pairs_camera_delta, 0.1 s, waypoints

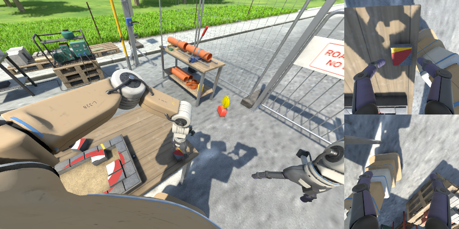R 380 258 410, 0 68 73, 88 35 -32, 126, tips 0 -74 146, 0 74 147. L 38 206 643, 0 68 73, 55 61 -57, 72, tips 0 44 146, 0 -45 146. Base. Camera 1483, 0 -68 -73

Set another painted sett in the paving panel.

R: position x=+0 y=+0 z=+0 rotation rx=+0.0 ry=+0.1 rz=-0.1 thumb thumb_x=+0 thumb_y=+0 thumb_z=+0 index index_x=+0 index_y=+0 index_z=+0 | L: position x=-1 y=+17 z=+17 rotation rx=-0.3 ry=+0.0 rz=-0.3 grip=-16 thumb thumb_x=+0 thumb_y=-3 thumb_z=+0 index index_x=+0 index_y=+12 index_z=+1 | base forward=+0 left=-1 turn_left=+0.0
